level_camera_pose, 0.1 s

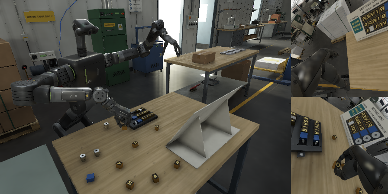R -132 524 772, -1 100 0, 99 1 10, 12, tips 15 28 124, 16 64 125, 6 45 62, -10 43 56, -22 42 51. L 171 256 1258, 0 100 0, -88 0 48, 96, tips 15 12 123, 21 -106 124, 4 -106 125, -13 -107 122, -28 -104 102. Base. Camera 612, -2 42 91, 100 4 0
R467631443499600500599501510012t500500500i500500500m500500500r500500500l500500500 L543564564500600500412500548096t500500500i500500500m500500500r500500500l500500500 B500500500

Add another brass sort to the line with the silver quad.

R469631453500600500590500544000t501513497i501488497r500501500
